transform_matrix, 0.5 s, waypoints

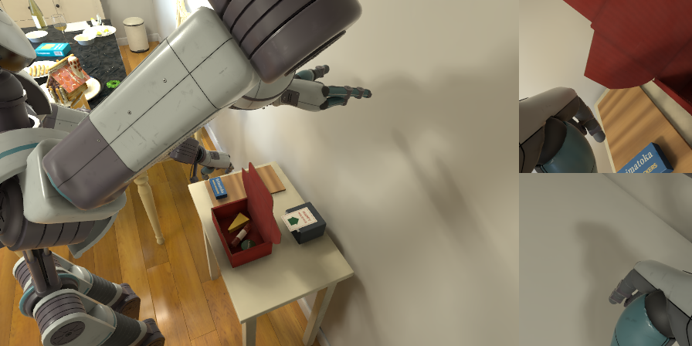R 659 -321 657, 98 -19 -3, -19 -98 0, 83, tips 21 -14 152, 22 125 154, 8 55 93. L 560 90 128, 14 36 -92, -94 33 -2, 44, tips 21 -14 153, 21 -102 155, 9 -54 92. Camera 33 -686 1015, 51 52 -69, 73 -68 3
right matrix: 0.033 -0.193 0.981 0.659 -0.006 -0.981 -0.193 -0.321 0.999 0.001 -0.033 0.657; gripper: 0.083; thumb: 0.021 -0.014 0.152; index: 0.022 0.125 0.154; middle: 0.008 0.055 0.093
left matrix: -0.301 -0.943 0.141 0.560 -0.873 0.332 0.358 0.090 -0.385 -0.015 -0.923 0.128; gripper: 0.044; thumb: 0.021 -0.014 0.153; index: 0.021 -0.102 0.155; middle: 0.009 -0.054 0.092

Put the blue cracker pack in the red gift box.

right matrix: 0.033 -0.193 0.981 0.659 -0.006 -0.981 -0.193 -0.322 0.999 0.000 -0.033 0.657; index: 0.022 0.130 0.153
left matrix: -0.332 -0.931 0.155 0.570 -0.841 0.366 0.399 0.107 -0.428 0.002 -0.904 0.120; index: 0.022 -0.102 0.155
